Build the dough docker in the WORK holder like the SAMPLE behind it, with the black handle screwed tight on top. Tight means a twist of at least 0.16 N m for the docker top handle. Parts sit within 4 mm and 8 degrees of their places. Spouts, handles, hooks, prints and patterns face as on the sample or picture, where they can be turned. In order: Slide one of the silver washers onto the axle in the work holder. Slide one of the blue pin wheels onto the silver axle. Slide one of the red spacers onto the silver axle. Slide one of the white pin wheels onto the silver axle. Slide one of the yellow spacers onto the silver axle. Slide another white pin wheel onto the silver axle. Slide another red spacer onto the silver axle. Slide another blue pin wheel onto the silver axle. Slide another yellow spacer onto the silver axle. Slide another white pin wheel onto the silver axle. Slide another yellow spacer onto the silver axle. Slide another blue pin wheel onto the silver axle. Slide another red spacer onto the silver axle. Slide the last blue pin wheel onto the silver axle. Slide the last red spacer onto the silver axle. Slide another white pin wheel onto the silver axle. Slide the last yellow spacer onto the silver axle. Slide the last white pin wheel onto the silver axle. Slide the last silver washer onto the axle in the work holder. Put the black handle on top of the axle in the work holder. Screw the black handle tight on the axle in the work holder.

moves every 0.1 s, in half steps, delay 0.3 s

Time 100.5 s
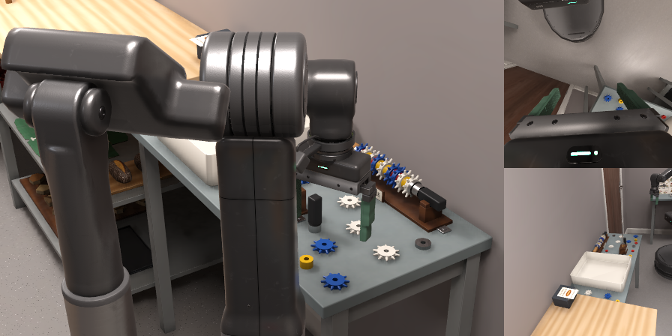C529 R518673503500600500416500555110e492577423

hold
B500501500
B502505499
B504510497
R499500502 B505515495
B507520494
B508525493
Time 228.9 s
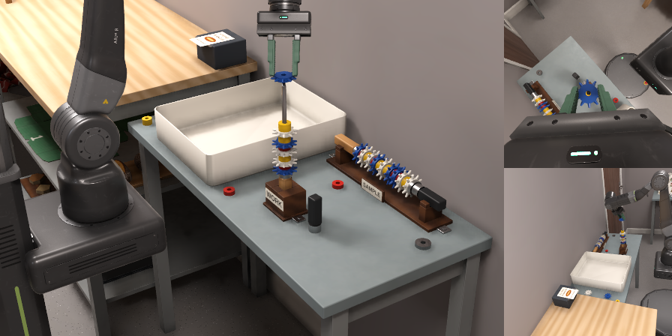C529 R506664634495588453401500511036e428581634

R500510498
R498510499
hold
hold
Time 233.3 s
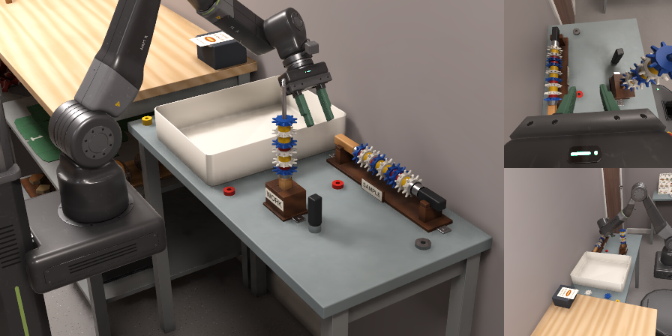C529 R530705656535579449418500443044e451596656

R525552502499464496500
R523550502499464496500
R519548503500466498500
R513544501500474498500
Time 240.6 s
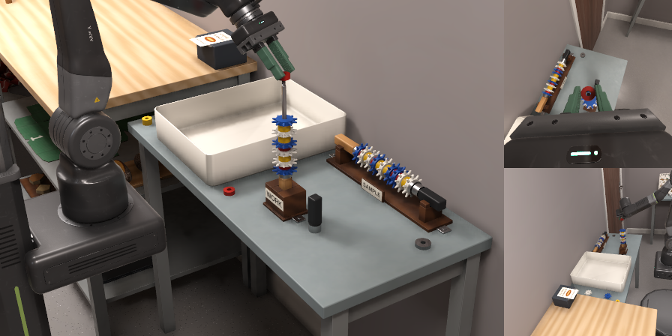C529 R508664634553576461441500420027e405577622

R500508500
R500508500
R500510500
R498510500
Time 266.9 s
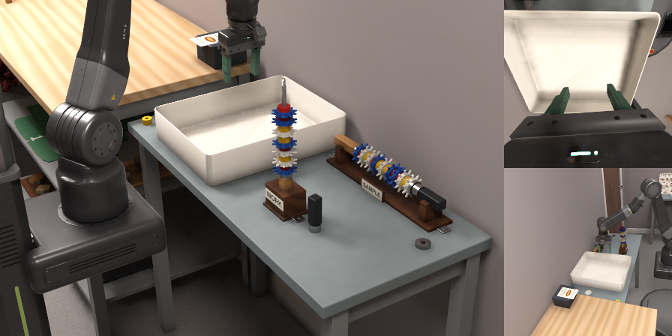C529 R481698718494600508418500443072e429589661

R469532592500498498500
R471532592500496498500
R475536591500494498500
R477540588500494498500
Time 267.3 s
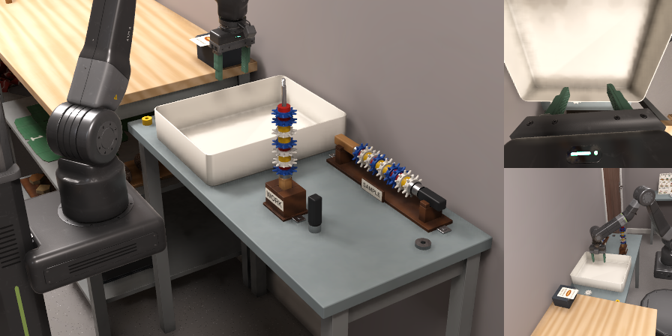C529 R474706741495600506419499442072e429597676

R478548584499492496500
R481556579497488497500
R487570565497488495500
R494580551497488495500
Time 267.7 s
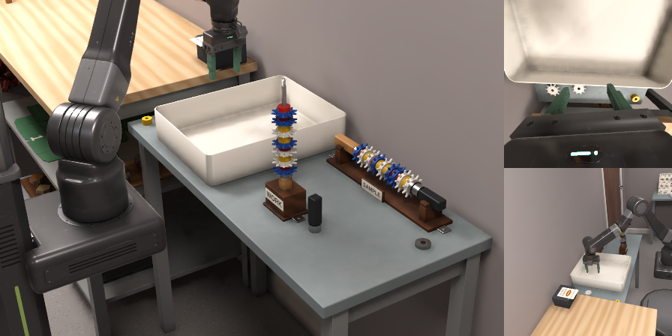C529 R469715762496600504422500438072e428609692

R498580532497490497500
R500572516498492499500
R501550506500496498500
R500530500
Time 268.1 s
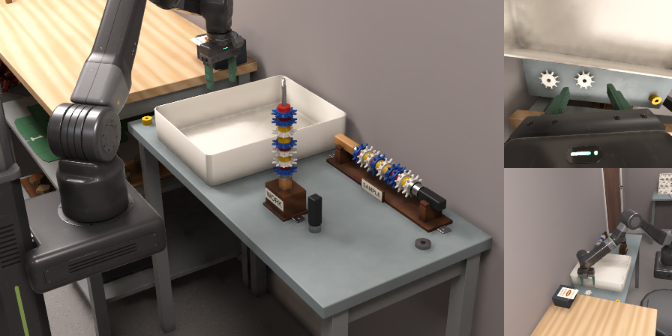C529 R467730773499600501427500431072e429625705

R500516498
R500510498
hold
hold
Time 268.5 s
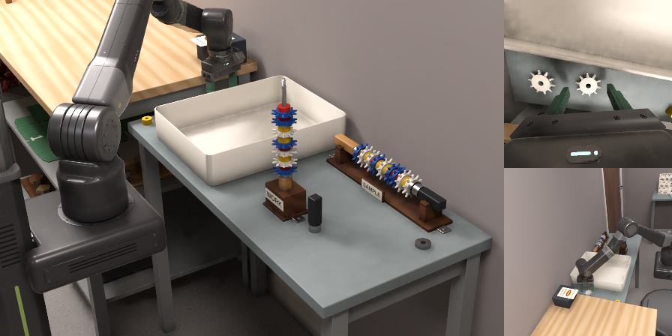C529 R467741775500600500429500430072e429630708

hold
hold
hold
R501496496
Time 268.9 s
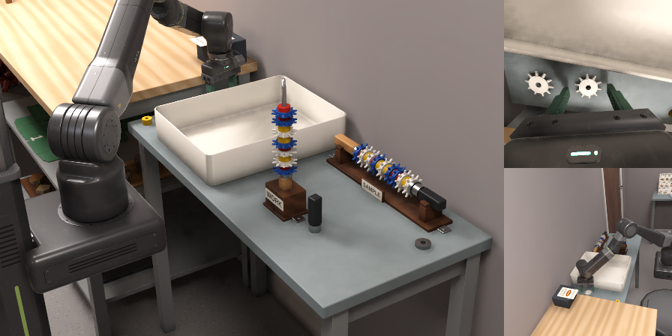C529 R468742775500600500429500430072e429630709

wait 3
R499510496
R499522496500502500500
R500520498
R500510498
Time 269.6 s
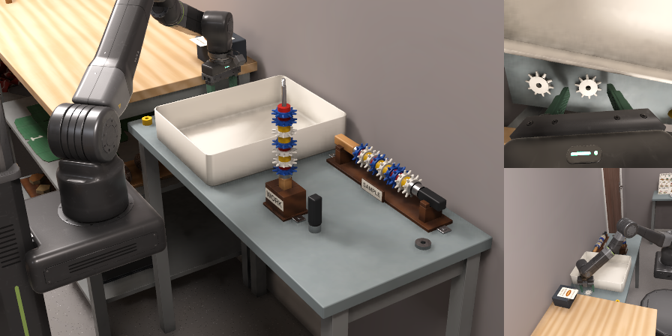C529 R468742775500600500429500430072e430630709

hold
hold
R500498498500500500475
hold
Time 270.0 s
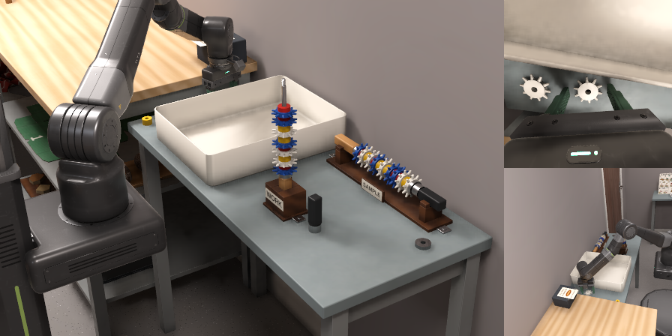C529 R468746774500600499428500430072e430632710

hold
hold
hold
hold
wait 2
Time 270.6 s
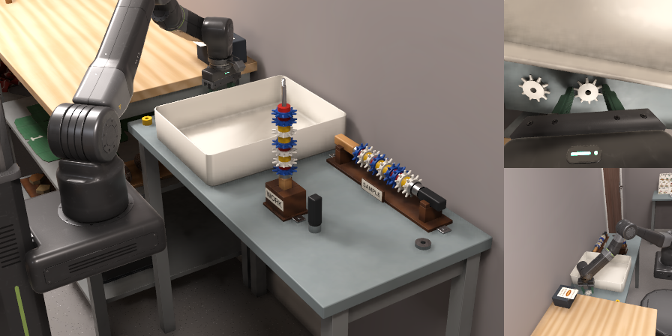C529 R468746774500600499428500430054e430632710

R500472498502500500490
R499442496
R496414493
R494402485498502500500
R497400470498504500500
R500408452500504500500
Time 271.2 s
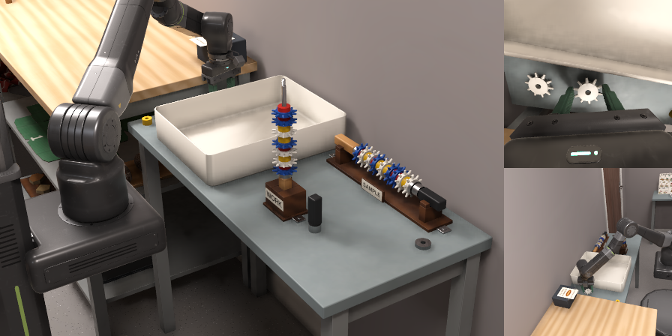C529 R468738774500600500428500430054e429626706

R509418436
R518428423500502500500
R525434418
R527438417498502500500
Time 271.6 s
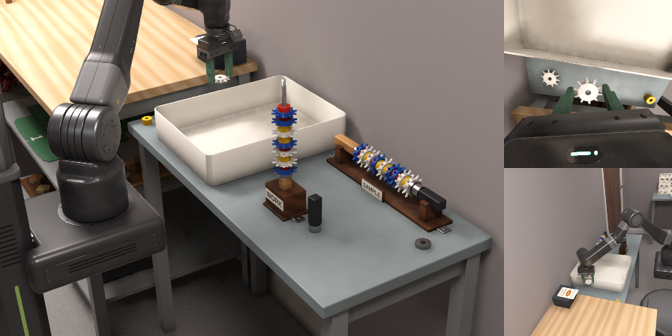C529 R467717767500600500427500432054e427611694

R529440417498502500500
R531442416500502500500
R530444414500502500500
R530446412498502500500
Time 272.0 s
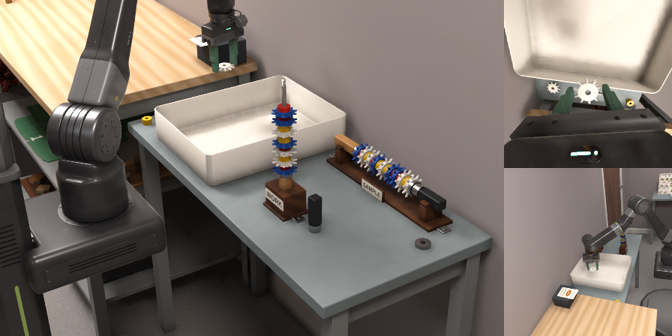C529 R473701747500600500426500433054e427599679

R530448412498504500500
R531450410
R531450408500504498500
R531452408
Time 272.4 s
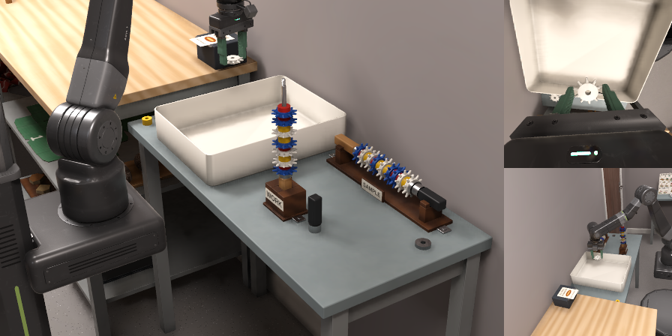C529 R479691730500600500425500434054e426590664

R531456408500504500500
R531460408498504500500
R528460406498504500500
R528462404500506500500
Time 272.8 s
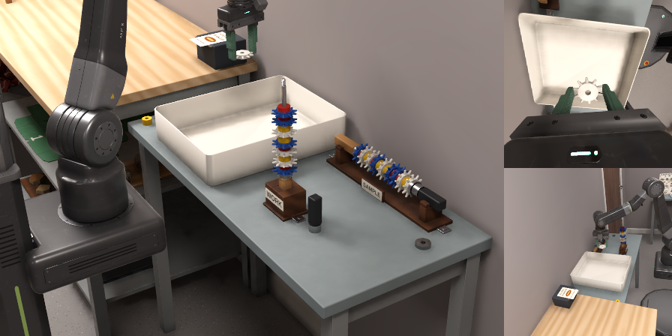C529 R486680710500600500423500436054e424584650

R528466404500506500500
R530468404498506499500
R529470402498506499500
R527472401500506500500
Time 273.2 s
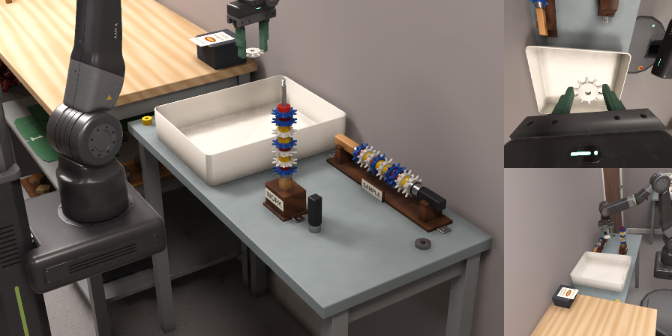C529 R492672689500600501420500440054e421581639

R527476401500506500500
R527480401498506500500
R527482401498508500500
R525486403500508498500
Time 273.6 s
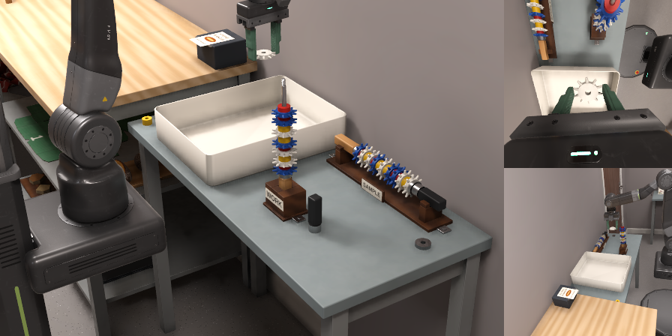C529 R499665665500600501417500444054e418579630

R521492412500506498500
R518498423498506500500
R514502447498504500500
R506504468
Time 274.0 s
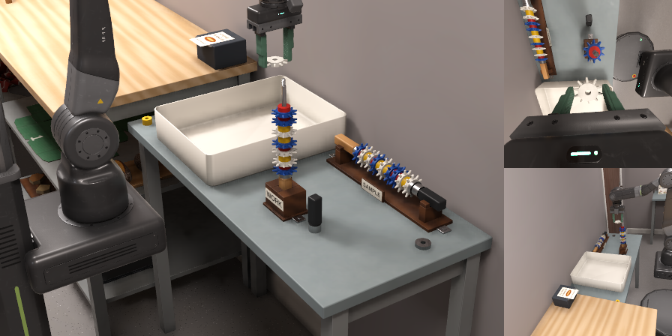C529 R504663646500600501415500448054e417579626

R502504483500502498500
R500502492
hold
R498500500
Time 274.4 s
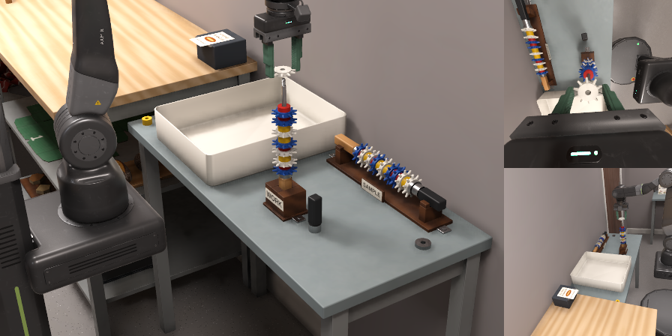C529 R506663635500600500413500450054e418579625

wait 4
R499500502
hold
hold
R498500500
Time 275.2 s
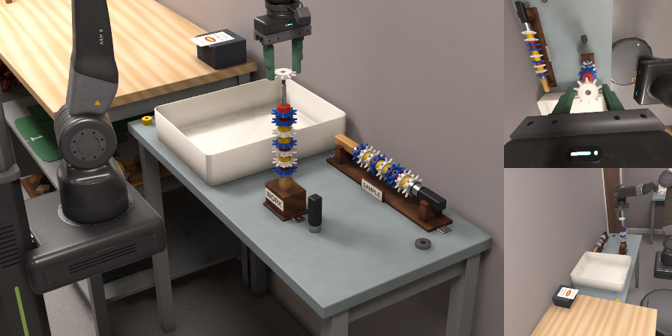C529 R507664635500600500413500451054e418579625

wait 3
R500502498
R500504498
R500506498
R500508498
R498510500
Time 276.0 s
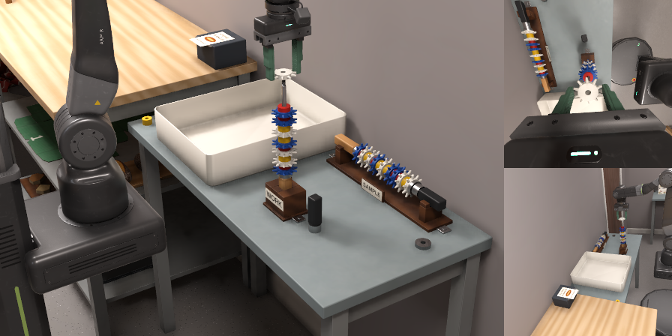C529 R507664635500600500413500451054e419579625

R498508500
R498508500
R500508500
R500508500
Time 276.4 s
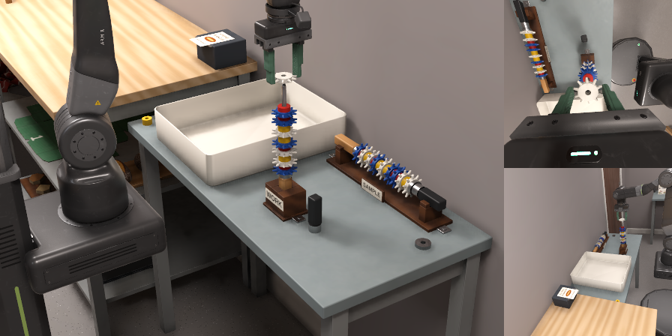C529 R507666635500600500413500451054e419579625

R498508500
R498508500
R498506500
hold
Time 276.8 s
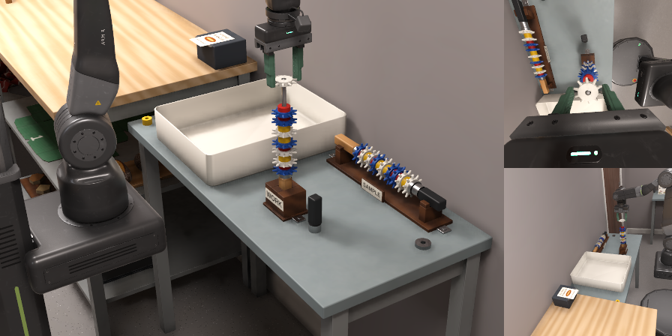C529 R507668635500600500413500451054e420579625

hold
hold
R498518499
R498536499
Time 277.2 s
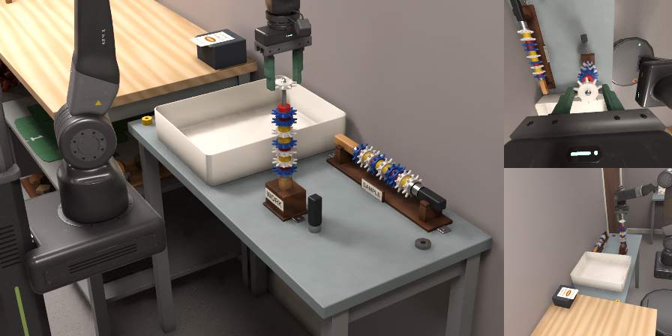C529 R507669635500600500413500451054e420579625

R500540500
R500536500
R498528500
R498518500
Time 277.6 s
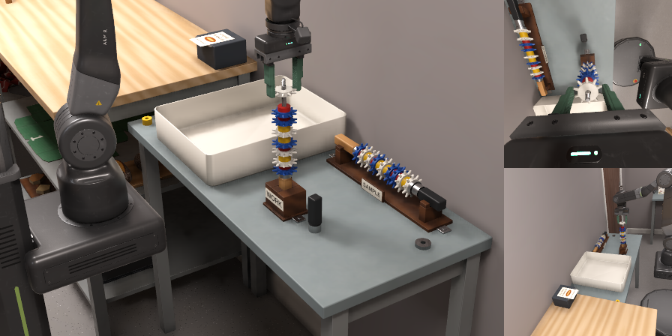C529 R507676635500600500413500451054e422579626

R498508500
R498504500500500500512
hold
hold
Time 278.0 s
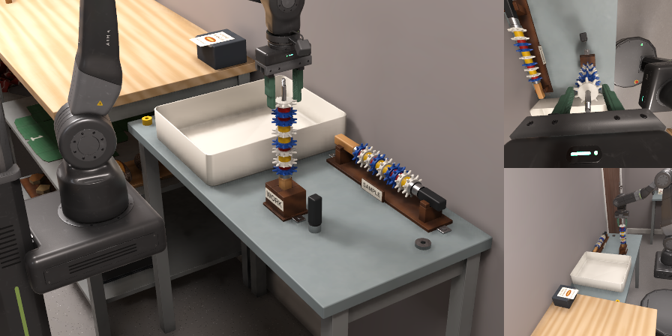C529 R507680635500600500413500451054e424580627

hold
hold
hold
R486498520500498500500
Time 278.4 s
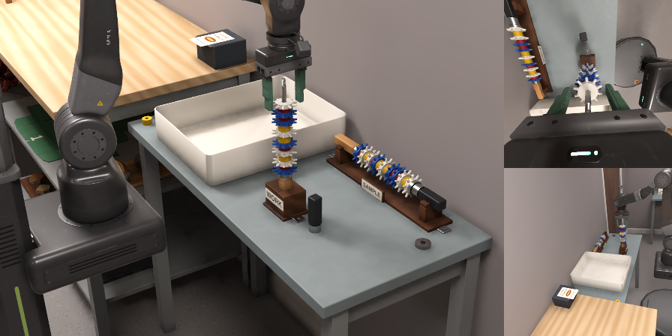C529 R507680635500600500413500451066e424580627

R470496545500496500500
R455502567500494500500
R448510579500494500500
R443516584500494500500
R443518584500494500478
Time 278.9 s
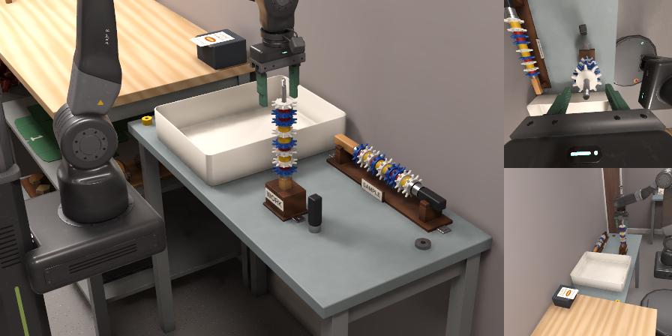C529 R500681646500600500415500448066e421579628

R440520583502494500500
R440520581502494501500
R440520581500494502500
R440522581500496500500
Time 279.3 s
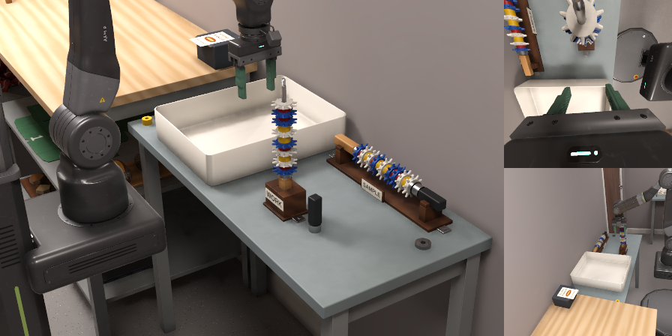C529 R489685663501600499417500444066e416579630

R440522581502496500500
R437524580502496501500
R437526580
R439526579500498502500
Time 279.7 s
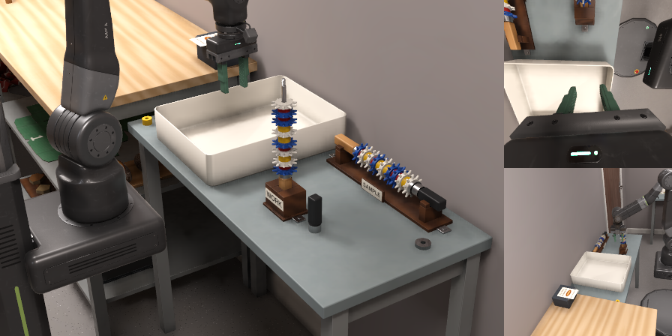C529 R474690683501600500419500441044e414579635

R439526577
R436528576502498500500
R436530576
R436532576
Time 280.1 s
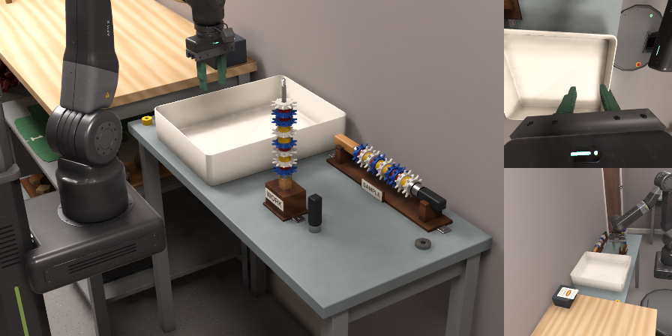C529 R461696701500600499420500440044e414581643

R438534575
R438536573
R437538571
R437540569
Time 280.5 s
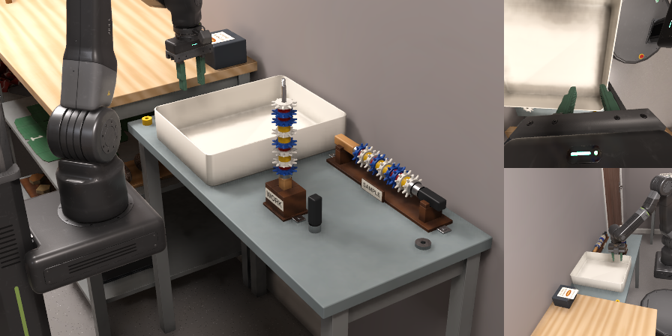C529 R447703717501600499421500439044e412584655

R439544569
R440548566
R440550565
R441554562
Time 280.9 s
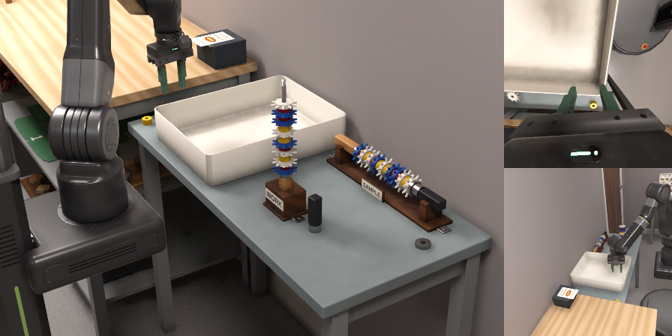C529 R435712732501600500421500439044e409589669

R445558559502498501500
R450562556
R458560546500498502500
R469554534
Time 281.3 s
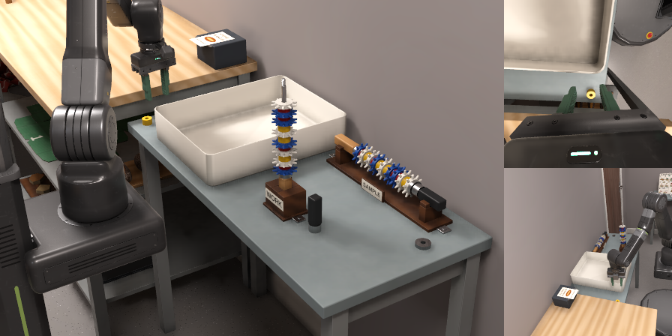C529 R420726748500600500421500439044e403599684

R483540521
R490526509
R494514501
R498506500
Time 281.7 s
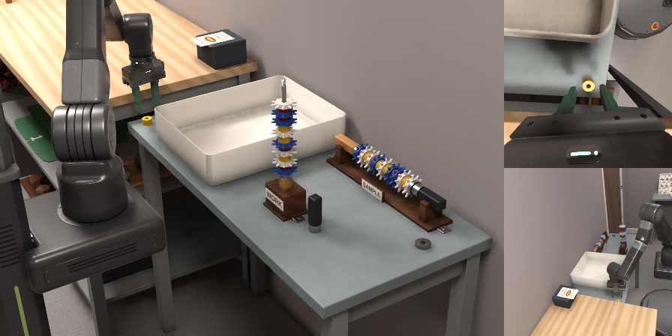C529 R415736754500600499421499438044e400608695

R500502500
hold
R501498498
hold
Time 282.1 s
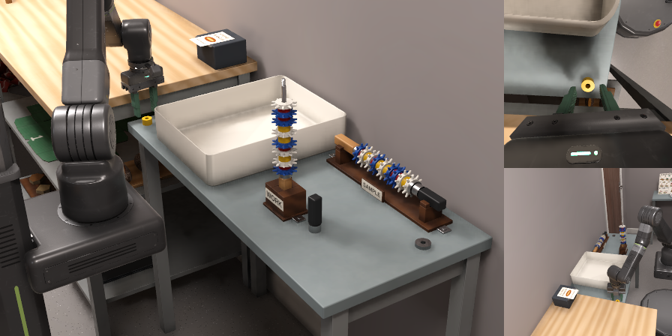C529 R414738755500600500421500438044e400609696

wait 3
R501498496
hold
hold
R500498498
hold
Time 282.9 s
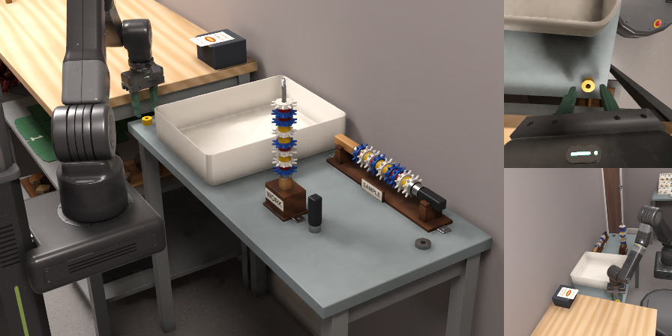C529 R414738755500600500421500438044e400609696

R500508498
R500524498
R500530498
R500522498
R500512498
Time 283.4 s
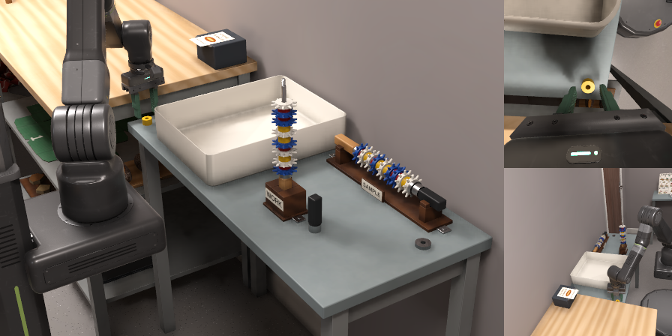C529 R414741755500600500421500438044e400610698

hold
hold
R500498498500498500475
hold
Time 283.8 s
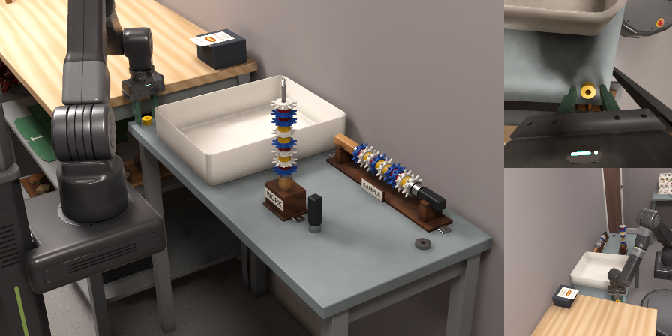C529 R414744755500600500422500438044e400612700

hold
hold
hold
hold
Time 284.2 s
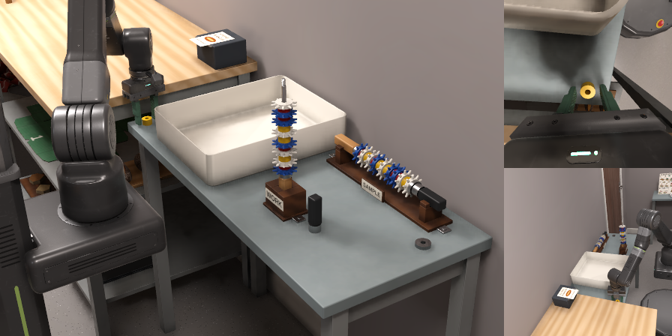C529 R414744755500600500422500437036e400612700

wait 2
R505472495
R511442487
R522422472
R535414458
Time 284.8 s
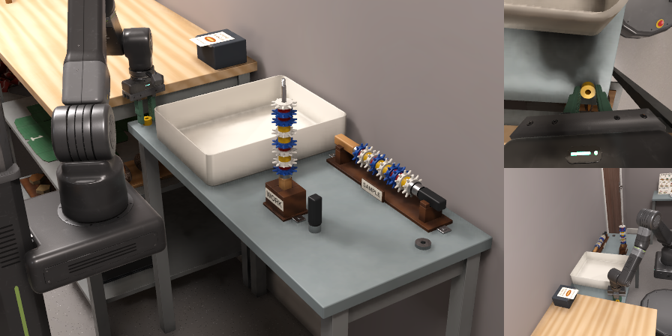C529 R415742755500600500422500437027e400611698

R545414450
R552420444
R557428440500500498500
R560434435
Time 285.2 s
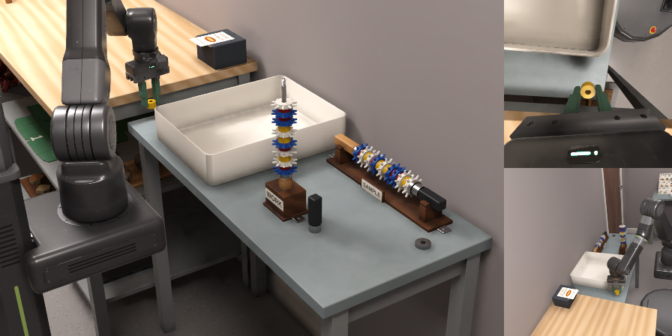C529 R422724746499600500422500437027e404599684

R562440433500498500500
R563446431
R564450426500498498500
R563454420498496499500
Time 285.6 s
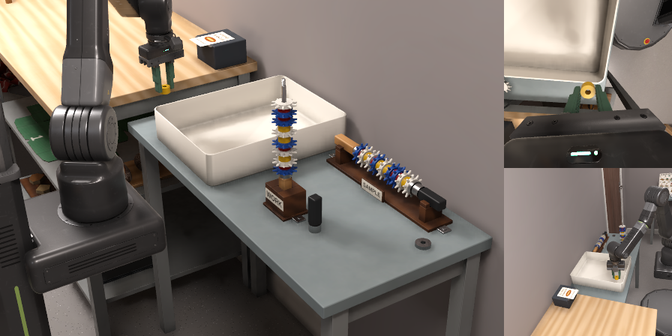C529 R435710733500600501422500437027e409589668

R560458419
R560458417500498500500
R560458417
R560458417
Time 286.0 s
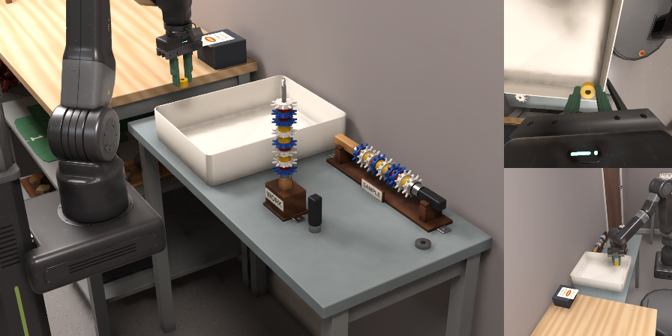C529 R448699716500600500424500435027e412583653

R560460417
R560460417498498499500
R560458417
R562458419
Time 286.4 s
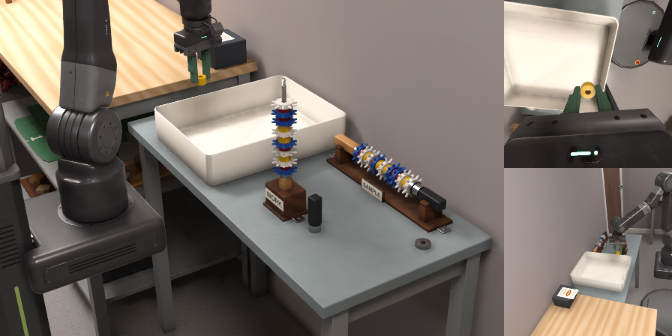C529 R463689695500600501424500435027e412579639

R562460419
R560460419
R560460419
R562460419
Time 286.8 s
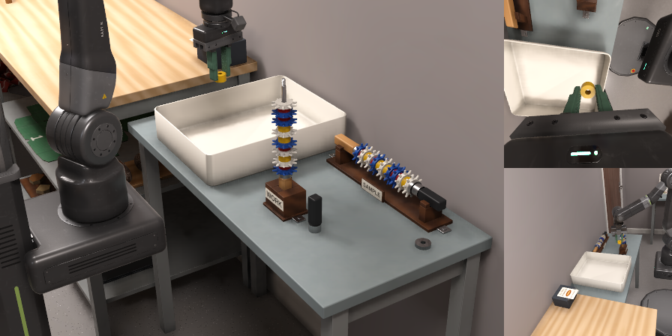C529 R476680677500600500425500434027e410578630

R564460418
R562462419
R562462419
R562464419500498500500
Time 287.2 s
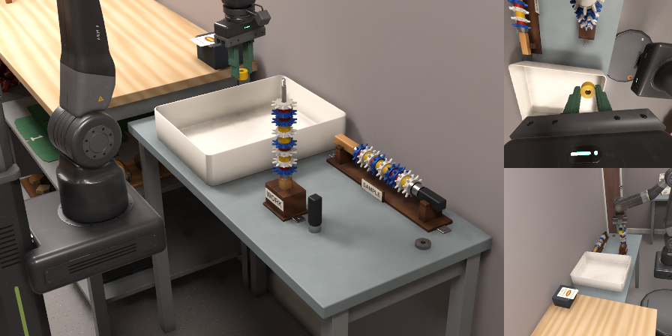C529 R487673661500600500425500434027e410578626

R558468426
R550474436
R536482454498500499500
R523490469
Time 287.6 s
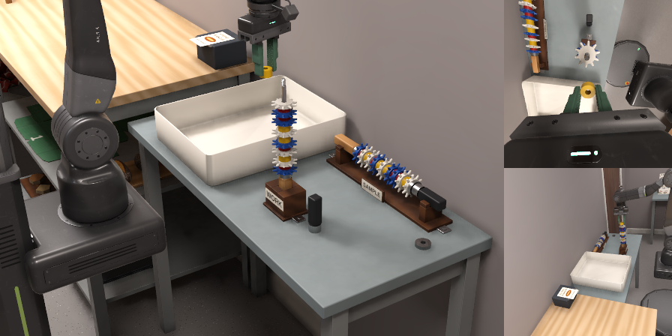C529 R500665643499600501425500433027e414578625

R513496484
R506500492
hold
hold
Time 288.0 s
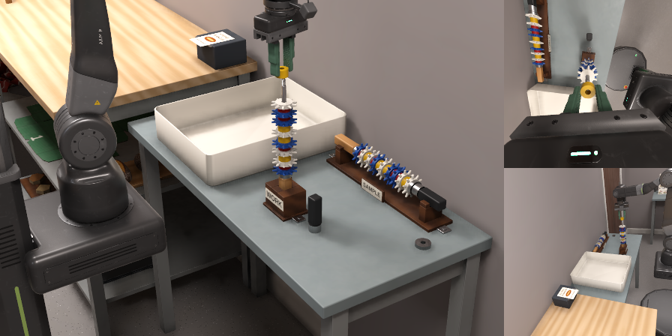C529 R506662635500600500425500433027e418579625

hold
hold
hold
R497500503
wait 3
